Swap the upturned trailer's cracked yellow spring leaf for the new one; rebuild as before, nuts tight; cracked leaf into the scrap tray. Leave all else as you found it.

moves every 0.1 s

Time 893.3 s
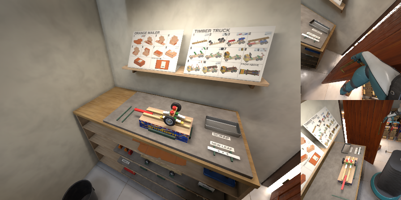C532 R622558234500600500567500575096t515488623i521606624m504606625r487607622l472604602e612567164 E542531

R499498502
Rm500498500
Ri498500500m500481499r500489501l500498501
Ri496500500m500456485r500458494l502476507
Ri495500500m502446462r502437467l506446496
R498497501m502461457r503451448l507440468
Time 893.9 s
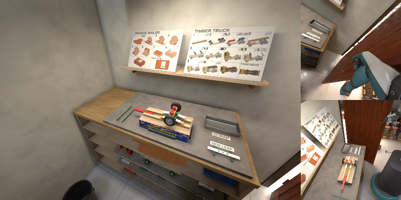C532 R623558234500600500567500575075t515488623i517605624m505552598r489549601l476560605e612567164 E542531

Ri498500500m502484470r502479458l505464455
Rl501490466
Rm500499494
Rm500500496r500500498l500502495
R499495502r500500498l500501497e498496496
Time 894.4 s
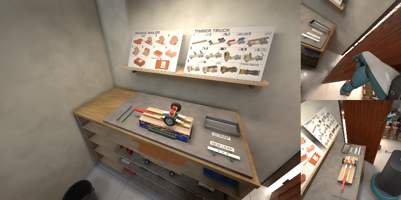C532 R622558234500600500567500575072t515488623i515606624m506544575r490539569l478539561e611567164 E542531

R499489501r500500498l501500498e498491497
R498481501r500500498e498483497
R498473502e500480502
R498467502e502478508
R499468503r500501499e502478508
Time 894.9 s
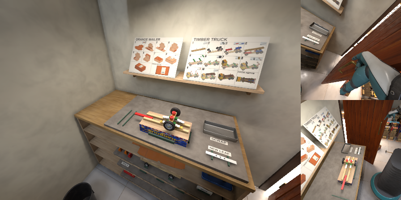C532 R624556235500600500567500575072t515488623i515606624m506544575r490539567l479539560e614570169 E542531

R499472503e500477502
R499474502e498476497
R499476501e497475494
R499477501e497477494
R499478502e497477494
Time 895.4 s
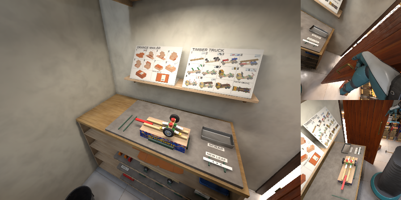C531 R626556237500600500567500574072t515488623i515606624m506544575r490540567l479539560e616571173 E542531

R499480502e496477490
R499485503e493477483
hold
hold
hold
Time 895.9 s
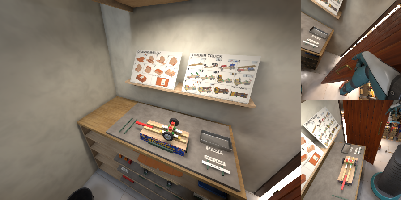C531 R626559238500600500567500575072t515488623i515606624m506544575r490540567l479539560e615570170 E542531

hold
hold
hold
B500501504
B499504515
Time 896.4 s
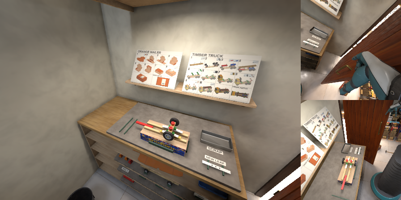C531 R626559238500600500567500574072t515488623i515606624m506544575r490540567l479539560e615570170 E542531

B497509531
B496513545
B495516556
B494518564
B493520569
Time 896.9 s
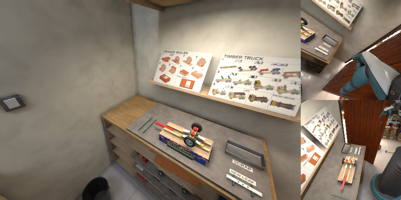C531 R626559238500600500567500575072t515488623i515606624m506544575r490540567l479539560e614570168 E542531

B493520571
B493520570
B494517562
B495515554
B496512543
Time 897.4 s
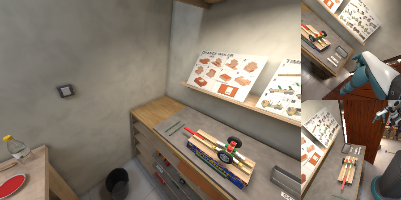C531 R626559238500600500567500574072t515488623i515606624m506544575r490540567l479539560e615570168 E542531

B497508528
B499504514
B500499509
B499495518
B499491535
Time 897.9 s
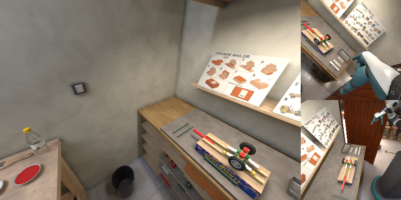C531 R627558237500600500567500574072t515488623i515606624m506544575r490540567l479539560e615570169 E542531

B499489549
B499487560
B499485567
B499484569
B498485567
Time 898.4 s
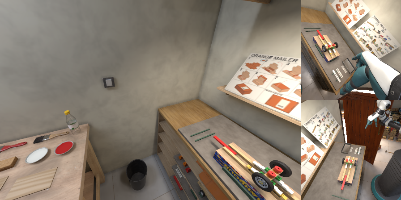C531 R626559238500600500567500574072t515488623i515606624m506544575r490540567l479539560e613570168 E542531

B498486561
B499488550
B499492536
B499496520
hold
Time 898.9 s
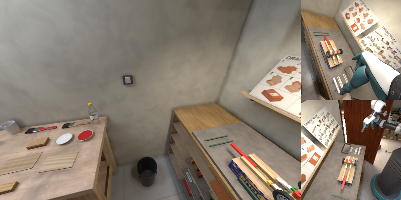C531 R626559238500600500567500574072t515488623i515606624m506544575r490540567l479539560e614570171 E542531

hold
R498497501
hold
hold
hold
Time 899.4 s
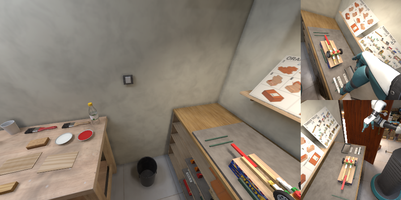C531 R626559238500600500567500574072t515488623i515606624m506544575r490540567l479539560e615570170 E542531

hold
hold
E499500
E487503
E463508
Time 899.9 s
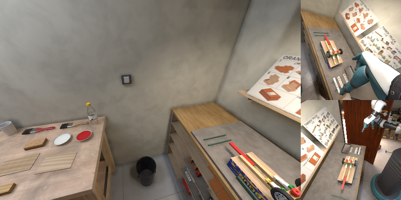C531 R626558241500600500565500576072t515488623i515606624m506544575r490540567l479539560e617570174 E540531

E431514
E399521
E373526
E356530
E349531
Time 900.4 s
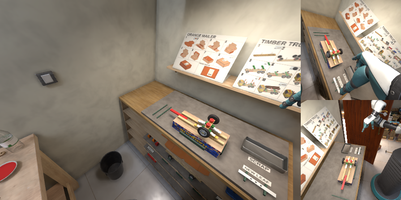C537 R603556301500600500518500598072t515488623i515606624m506544575r490540567l479539560e629567238 E511537

E352530
E367527
E390523
E422516
E456509
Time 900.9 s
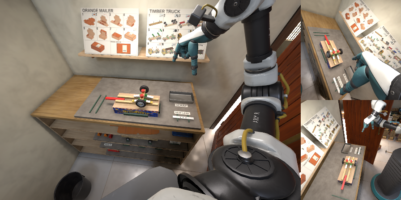C546 R531553350500600500450500586072t515488623i515606624m506544575r490540567l479539560e592564319 E470545

hold
hold
hold
hold
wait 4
R497498499499501501500
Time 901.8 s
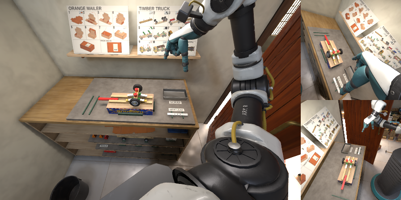C546 R526553351500600500446500584072t515488623i515606624m506544575r490540567l479539560e588564323 E467546

R496498498499501502500
R494499498498502503500
R493499497498502504500
R491499496497503506500
R490498496496504507500
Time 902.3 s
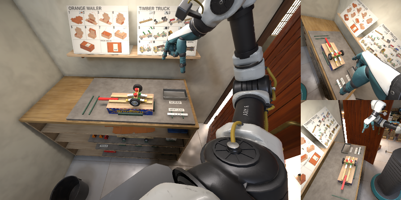C546 R524553350492600496450500586072t515488623i515606624m506544575r490540567l479539560e589564322 E467546

R489498495495505508500
R488498495495505509500
R487499494494505510500
R486498493492506511500
R484497492491507512500
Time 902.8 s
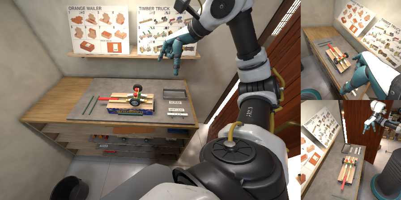C546 R519554347478597488457501590072t515488623i515606624m506544575r490540567l479539560e593563319 E467546

R483496492490508513500
R482495491488509513500
R481494490486509514500
R479493490485510515500
R480493490483511516500
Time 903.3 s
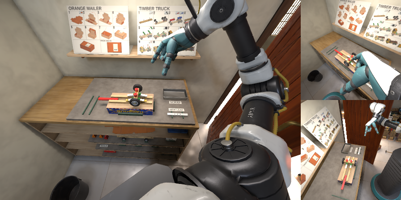C546 R509551342450582473471514595072t515488623i515606624m506544575r490540567l479539560e595563317 E467546

R480491489482511516500
R480489489479512517500e513488488
R479488490477513517500e509490490
R479487492475514517500e510488490
R478485492473515517500e508489491
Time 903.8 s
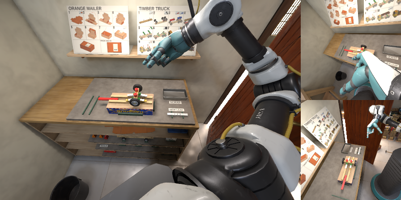C546 R500547337426555461482540590072t515488623i515606624m506544575r490540567l479539560e600557312 E467546

R479485494472515517500e505490494
R480484496469516516500e506490493
R481484498467516516500e505490494
R482484501465517516500
R482485504463518516500
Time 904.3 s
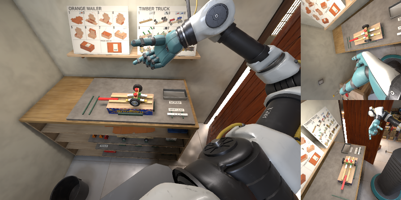C546 R490538335405506470487581557072t515488623i515606624m506544575r490540567l479539560e603550308 E467546

R483486507461518515500
R485487509460519515500
R486489511459519514500
R487491514459519514500
R488494517458520514500
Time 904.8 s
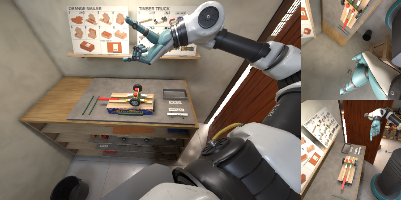C546 R485532341403476505476597504072t515488623i515606624m506544575r490540567l479539560e604542306 E467546

R489497517457520514500
R490500518457520514500
R491502518457521514500
R492505519457521514500
R493509518458521514500
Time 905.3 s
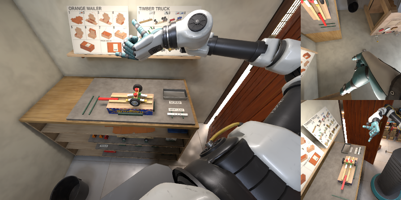C546 R482533352421478557447570453072t515488623i515606624m506544575r490540567l479539560e602534305 E467546

R494512519458521514500
R495514518459521514500
R496516517460522514500
R497519516461523515500
R498521515463523515500
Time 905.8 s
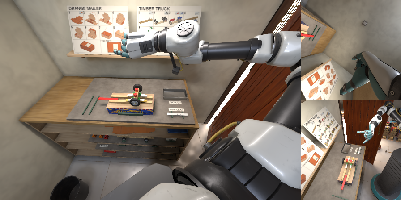C546 R482543363453519586414510450072t515488623i515606624m506544575r490540567l479539560e598526306 E467546

R499522514464523515500
R500523513466524515500
R501524512468524515500
R502525511470525515500
R504525509472525514500
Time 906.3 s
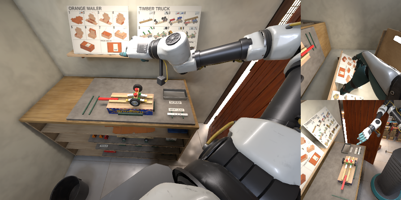C546 R484556369475554580405472490072t515488623i515606624m506544575r490540567l479539560e593519308 E467546

R505525507474525514500
R506524507477524513500
R507524506479524513500
R509523505481524512500
R509522504484524512500
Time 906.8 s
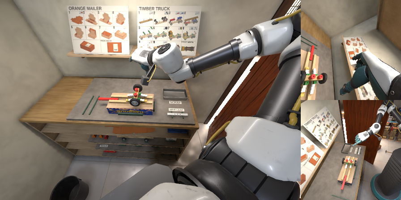C546 R490571372490581558423457547072t515488623i515606624m506544575r490540567l479539560e586513311 E467546

R510520503486524511500
R510519502488523510500
R511517502489521509500
R511517501491520508500
R511515500493519508500
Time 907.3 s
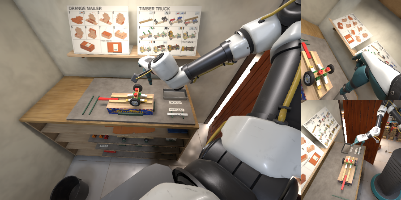C546 R496581373495590544454459579072t515488623i515606624m506544575r490540567l479539560e580510314 E467546

R511513500494518507500
R510512500495516506500
R509510499496515505500
R509509498497513504500
R508507499498512504500
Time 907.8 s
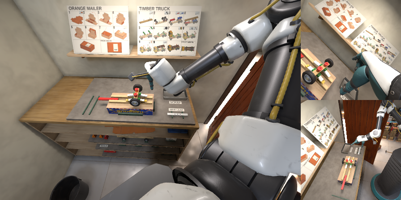C546 R502587373497592538480462590072t515488623i515606624m506544575r490540567l479539560e575509316 E467546

R507506499499510503500
R506505499499509502500
R505504498499507502500
R503502498499506502500
R502501499500504501500
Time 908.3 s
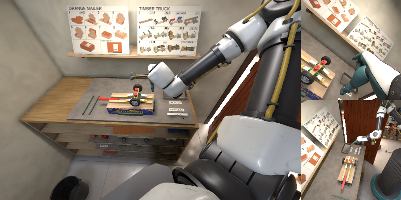C546 R505590373498593537494463593072t515488623i515606624m506544575r490540567l479539560e572508317 E467546

R501500499500502500500
hold
hold
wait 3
R498497498
R497497498
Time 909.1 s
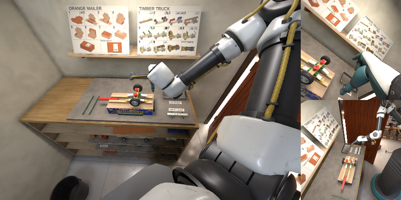C546 R505590373498593537495463593072t515488623i515606624m506544575r490540567l479539560e572508317 E467546

hold
hold
R499498499
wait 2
R499498499
R500497500501501500500
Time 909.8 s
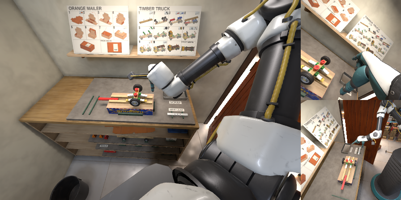C546 R505590373498593537495463593072t515488623i515606624m506544575r490540567l479539560e571507317 E467546

R502495502501501501500
R503493504502501501500
R505491506502502502500
R507490507503503502500
R509489508503503502500
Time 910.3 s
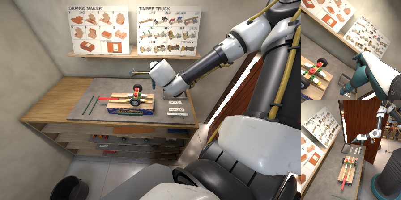C546 R507587375497592540498460592072t515488623i515606624m506544575r490540567l479539560e575509316 E467546

R510488508503503502500
R512486510504503502500
R514486511504504502500
R516485511504505503500
R517486511504506503500
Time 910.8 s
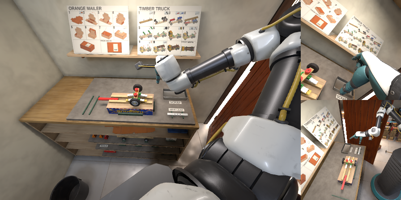C546 R514581381496589546506455589072t515488623i515606624m506544575r490540567l479539560e585517314 E467546

R519486511504506504500
R521487512504506504500
R522488511503507504500
R523490511503507503500
R524492510503507504500
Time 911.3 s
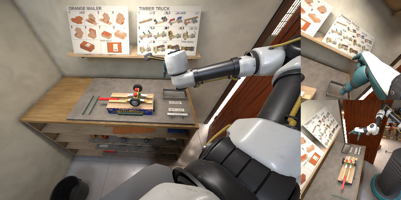C546 R525575387496586551519451585072t515488623i515606624m506544575r490540567l479539560e596531312 E467546

R524495509502508504500
R524498508501508505500
R523501507500508504500
R522504507499508505500
R519508506498508505500
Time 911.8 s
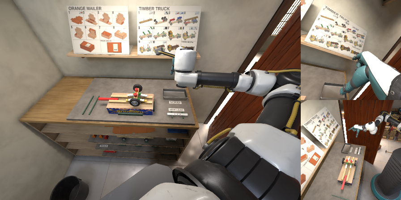C546 R537575392496585552534452581072t515488623i515606624m506544575r490540567l479539560e603554309 E467546

R516511505497507505500
R513514503496506505500
R510516503495506505500e487559498
R506519503494505506500e481553500
R502519504495505505500e478547501
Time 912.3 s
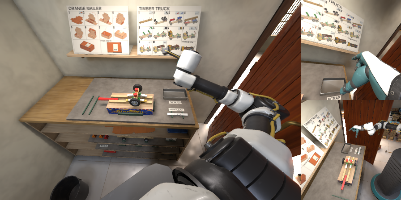C546 R544583393493588546547462580072t515488623i515606624m506544575r490540567l479539560e598580308 E467546

R498520505495504505500
R495521506495503504500
R492521507495503504500
R490521508495502503500
R487521508495502502500
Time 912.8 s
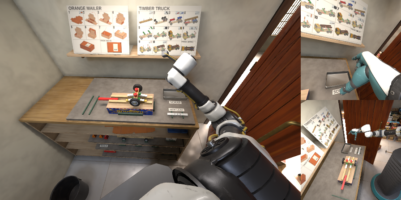C546 R542594396488591539553473580072t515488623i515606624m506544575r490540567l479539560e581603309 E467546

R484522508495502501500
R480522507494501500500
R476520506494500499500
R472519505494499499500
R468517502494498499500
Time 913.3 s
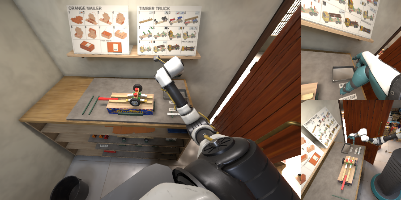C546 R533605400488595529554482582072t515488623i515606624m506544575r490540567l479539560e555616311 E467546

R465516500494497498500
R462513498493496498500
R459511497493495497500
R458508495494494497500
R457505493494493497500
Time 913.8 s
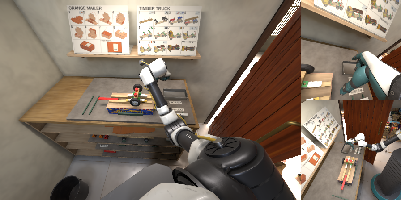C546 R514612399490598517547490588072t515488623i515606624m506544575r490540567l479539560e530618311 E467546

R458502491494493497500
R459500490495493497500
R460498490495493497500
R461496489496493497500
R464495489496493497500
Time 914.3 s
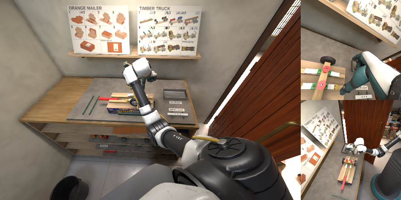C546 R494613394494600507536496593072t515488623i515606624m506544575r490540567l479539560e511614308 E467546

R467495489497493497500
R471493489497493498500
R474493489497494498500
R477493490498495498500
R480494492499496498500
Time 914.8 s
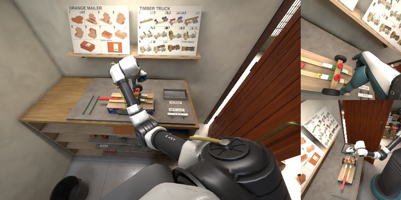C546 R481611389498600501525499597072t515488623i515606624m506544575r490540567l479539560e499610306 E467546

R485495493499496498500
R489495494499497499500
R493497495
R496497497500499500500
hold
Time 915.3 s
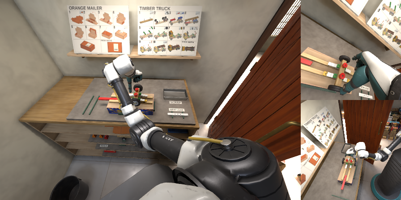C546 R476610387500600500521500598072t515488623i515606624m506544575r490540567l479539560e495608304 E467546

hold
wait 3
R501498498
hold
hold
hold
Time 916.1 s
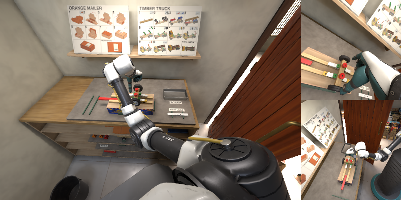C546 R476610387500600500521500598072t515488623i515606624m506544575r490540567l479539560e495608304 E467546

R500501498500504500500t500505501i500495501
R500503498500509500500t500512502i500489502
R500505498500512500500t500514501i500486501
R500504498500513500500t500512500i500487500
R501505498500514500500t500510500i500489500
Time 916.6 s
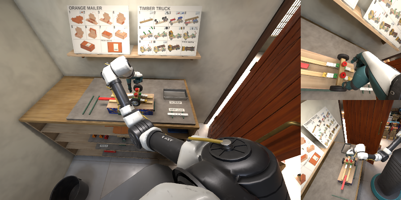C546 R476612387500600500537500593047t515504625i515588625m506544575r490540567l479539560e494608304 E467546

R501505498500514500500t500512500i500488500
R501505497500513500500t500512500i500488500
R501505497500513500500t500510500i500490500
R501505497500513499500t500508500i500495500
R501505498500514499500t500499500r500500499
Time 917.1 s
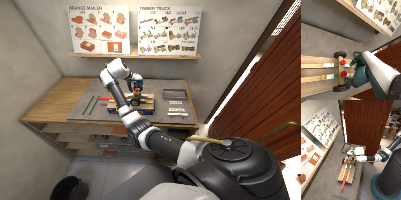C546 R477615387500600500556500583025t515519625i515574626m506544574r490540567l479539560e493607304 E467546

R501505498500514500500t500505499i500491499m500500498r500500498l500501498
R501505498501514500500t500502499i500497499m500500499r500500499l500501500
R501505498501513500500t500509499i500493499m500500499r500500499l500500499
R500505497500513500500t500500501i500504500m500500501r500500501l500500501
R501505498500513500500t500499501
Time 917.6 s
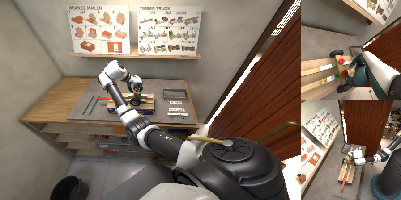C546 R478619386500600500575500566018t515523624i516570625m506544573r490540566l479539559e492605305 E467546

R501505498500513500500l500500501
R501505498500514500500t500499500
R501505498500514500500
R501506498500513500500
R501507497500512500500
